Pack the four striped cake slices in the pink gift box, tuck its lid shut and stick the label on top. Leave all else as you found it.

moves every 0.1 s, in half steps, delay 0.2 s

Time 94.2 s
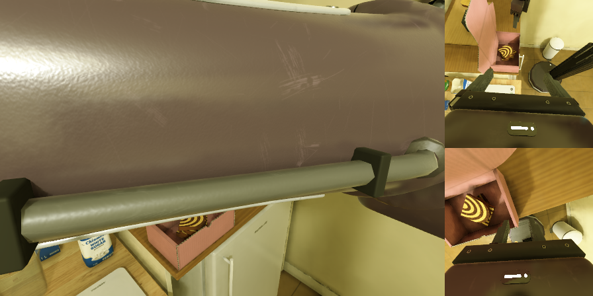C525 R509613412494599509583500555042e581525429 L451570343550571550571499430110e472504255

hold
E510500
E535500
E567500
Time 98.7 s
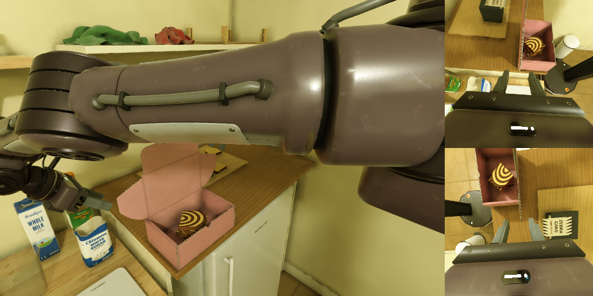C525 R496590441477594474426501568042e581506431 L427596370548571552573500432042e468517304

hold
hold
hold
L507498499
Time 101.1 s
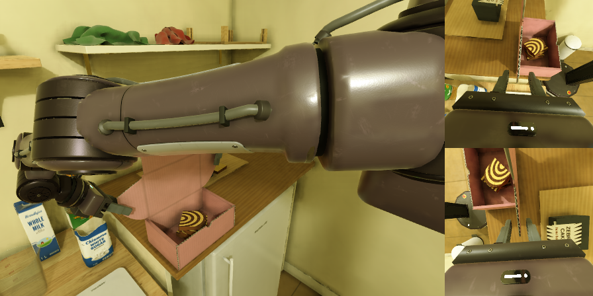C525 R492604438477594475427500568024e576514427 L435606377548570552573500432040e469522304

hold
hold
hold
hold
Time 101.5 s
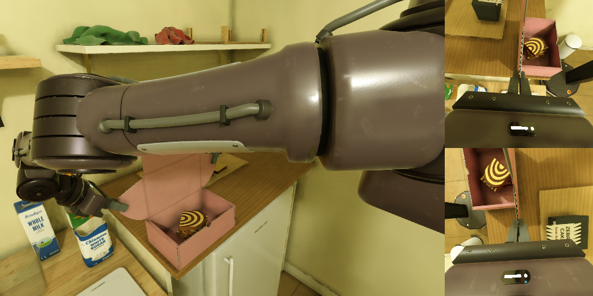C525 R492604438477594475427499568002e576514428 L435605377548571552573500432002e469522304

hold
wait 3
L510496499
hold
hold
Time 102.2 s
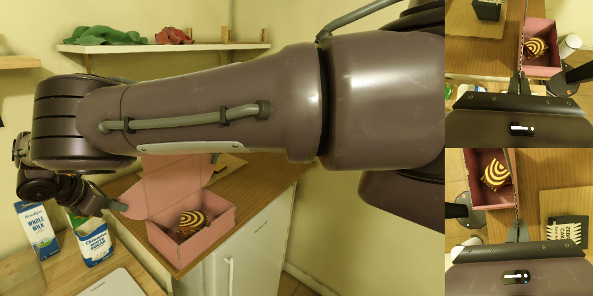C525 R492604438477594475427500568002e576514428 L435605376548571552573500432002e469522304

hold
R509500494500510500500 L513500496501490499500
R513500490500520500500 L520500492501480499500
R516500485499528501500 L524500488500472497500
R516500482499534501500 L526500486500466497500
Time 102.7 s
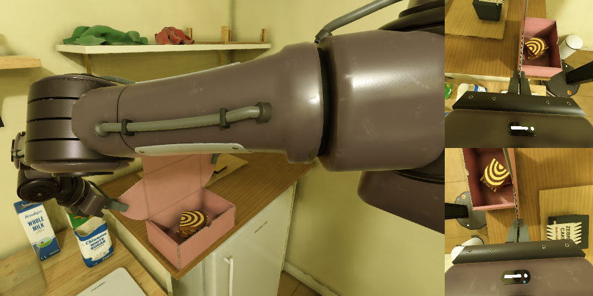C525 R492604438476594476429500570002e577514428 L436605376546571553575500434002e468522301

R513498482499536501500 L526498489501464499500
R512498483497538500500 L526498492501464499500
R510500482499538501500 L526498495503462497500
R509500480499538501500 L524498496503462497500
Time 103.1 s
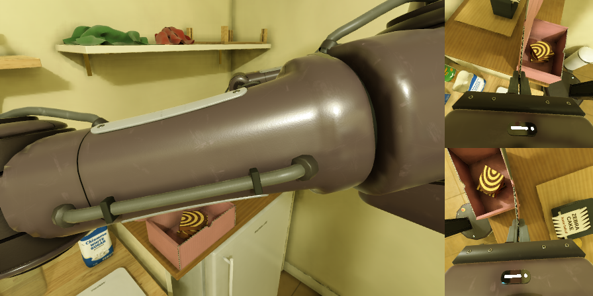C525 R495604435471594483448499585002e587517434 L439605374531572563589501455002e468526277

R509498480499538501500e507506504 L525498498501462499500
R507498479499538501500 L525498498501462499500
R505498479499538501500 L525498500501464499500
R503498480499538501500 L524498502501464499500
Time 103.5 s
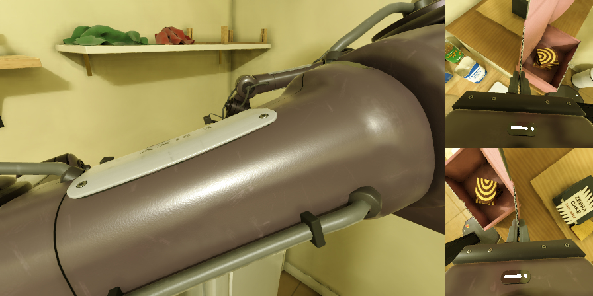C525 R497604431467594492475499597002e592519436 L444605372512571569599501483002e472528262

R503500480500538500500 L525498503501464499500
R502500479500538500500 L525498503501464499500e503502497
R500500480499538501500 L525498506501464499500
R499500482499536501500 L524498507501464499500
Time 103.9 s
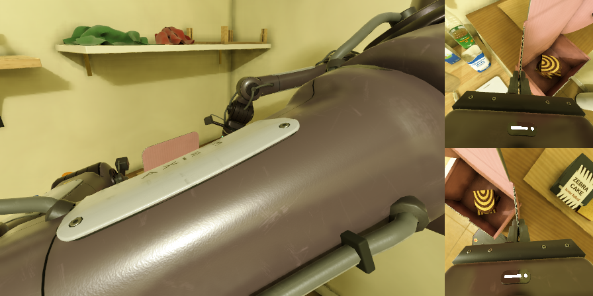C525 R497604427466594502504499600002e593521436 L448605372491571570599501512002e475528255

R497500480500536500500 L524500510501464499500
R496498482500538500500 L522500512503464500500
R495500483500538500500 L522498512501464501500
R495500483500536500500 L521498513500464500500
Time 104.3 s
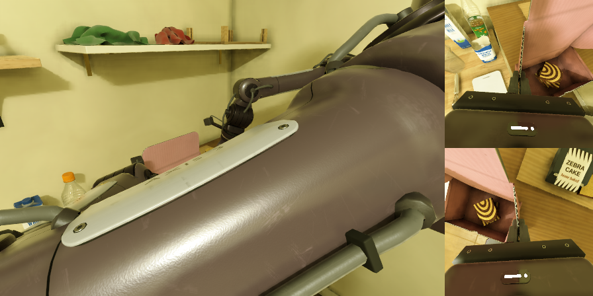C525 R496604423468594511533500595002e589524434 L453605373471571564592500540002e475530256

R495500483500534500500 L520498514501466499500
R493500484500532500500 L517500514501468499500
R495500489500528500500e466498480 L515498513500474500500
R497500491501520501500 L513498510501482501500e498516532
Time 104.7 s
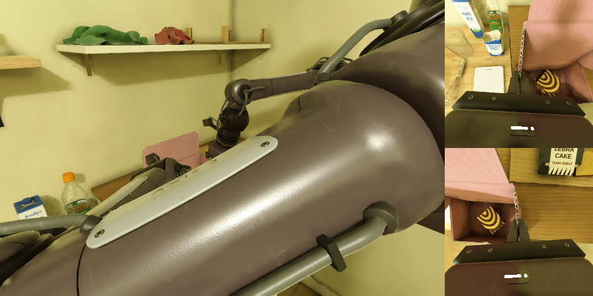C525 R494604419472594520558500581002e583526430 L457605375454571554576500565002e475536262

R504502493506508506500 L511502503506492506500
R511508492510500510500 L511508497511502511500
R516512490515494516500 L516512490515506516500
R517514489518494519500 L516514488518508519500
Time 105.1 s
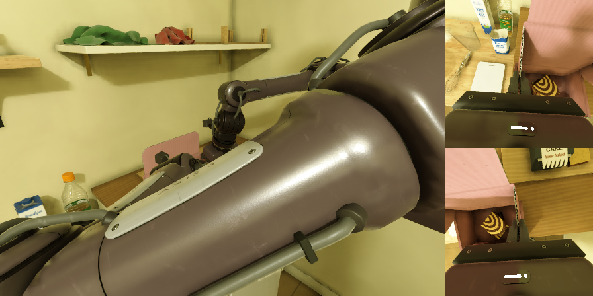C525 R493604417474593526570500571002e579526427 L459606377445569547565500576002e474539267

R517516489519494520500 L514516489518508522500
R517520489521494522500 L513520490519506523500
R516522490522496523500 L513524490521504524500
R514524489524498524500 L514526492522502526500e513548545
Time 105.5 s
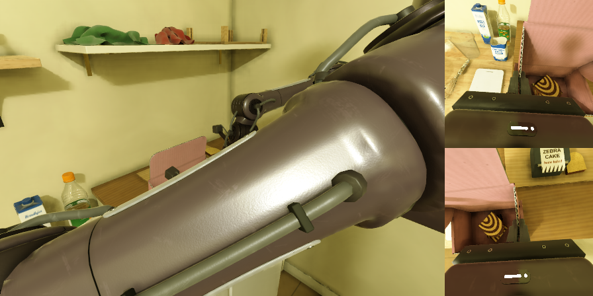C525 R496607415461585536567500574002e585529430 L461609374439555557569500573002e474538266

R516524488524498524500 L514526492522502526500e520554547
R514524489522498523500 L513522493521502524500e528556537
R510518493517500517500 L511516495517502520500e529548522
R506508497508500509500 L509508497
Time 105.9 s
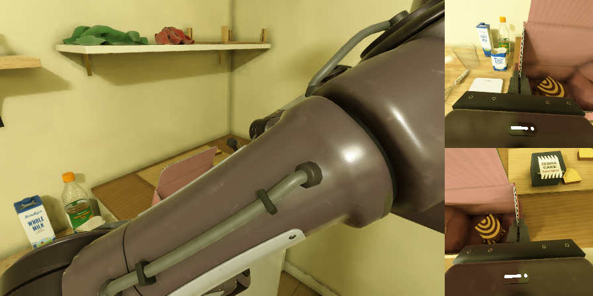C525 R499613413446569549566499575002e588530431 L463614372432532565569501572002e477548275

R503502500
hold
hold
hold
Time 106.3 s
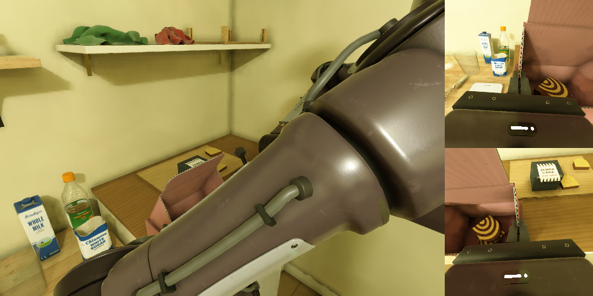C525 R500615412441560553566498575002e584528430 L464617371430522568570502572002e481555277

R503498500500500500520
hold
hold
hold
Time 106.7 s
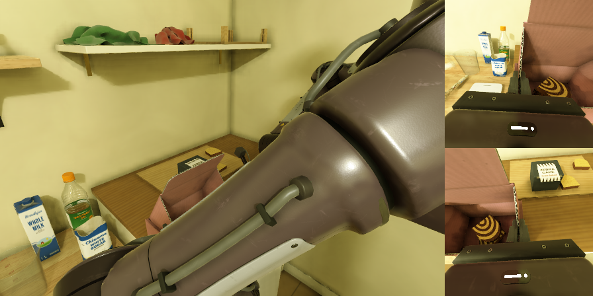C525 R500615412441560553566498575002e585528430 L464617371430522568570502572002e481554277

hold
L503498500501500501500
R506496497
R524478482
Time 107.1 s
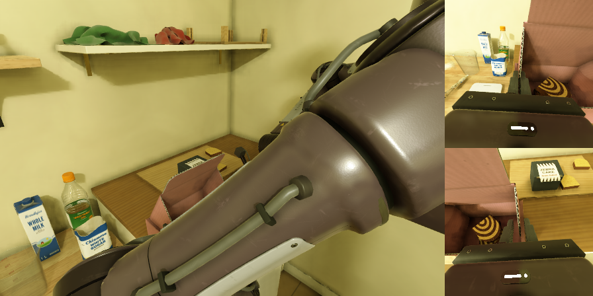C525 R500615412441561553566498575022e585528430 L464617372430522568570502572002e481554277

R543460467
R552448461
R551448467 L504498499
R541456482501490499500
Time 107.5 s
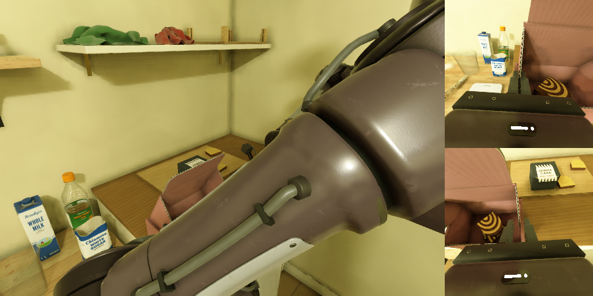C525 R506609407441561553566498575022e589530432 L464617372430521568570502572002e481555277

R530466493502480493500e518452522
R521470499500478492500e512438521
R524472499500478492500
R532462502502472490500
